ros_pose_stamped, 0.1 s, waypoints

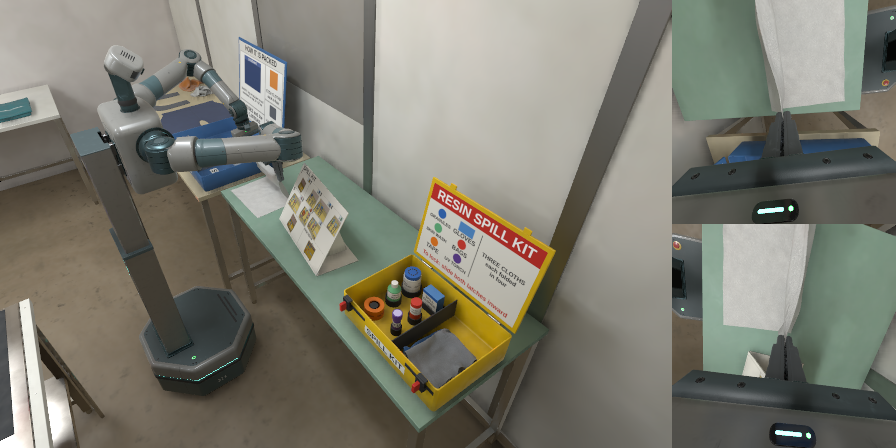R 567 -112 1014, 12 5 -99, 99 1 12, 2. L 563 153 1014, 13 -6 -99, -99 -1 -13, 2. Base. Camera -177 -1665 2094, 43 65 -63, 81 -58 -4
right_pose: {position: {x: 0.5672, y: -0.1118, z: 1.0144}, orientation: {x: 0.701, y: 0.710, z: 0.060, w: 0.026}}
right_gripper: {position: 0.0020}
left_pose: {position: {x: 0.5634, y: 0.1528, z: 1.0144}, orientation: {x: -0.708, y: 0.703, z: -0.065, w: 0.024}}
left_gripper: {position: 0.0020}
base: {forward: 0.0000, left: 0.0000, turn_left: 0.000}

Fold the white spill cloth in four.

right_pose: {position: {x: 0.5468, y: -0.1118, z: 0.9995}, orientation: {x: 0.699, y: 0.709, z: 0.078, w: 0.041}}
right_gripper: {position: 0.0001}
left_pose: {position: {x: 0.5441, y: 0.1525, z: 0.9985}, orientation: {x: -0.706, y: 0.703, z: -0.080, w: 0.042}}
left_gripper: {position: 0.0001}
base: {forward: 0.0000, left: 0.0005, turn_left: 0.000}
